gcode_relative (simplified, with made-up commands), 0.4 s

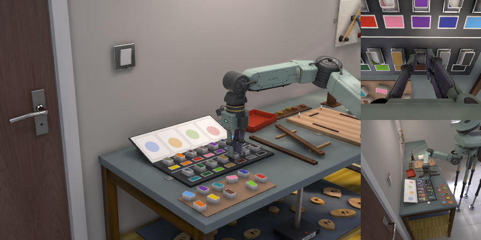R 636 270 27, 0 -1 -100, 9 -100 1, 21. Base. Camera -502 1251 685, 78 -52 -34, -56 -83 -1

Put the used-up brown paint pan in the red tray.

G91 G1 X8.5 Y-8.3 Z30.6 A0.0 B0.0 C0.0 S11.4
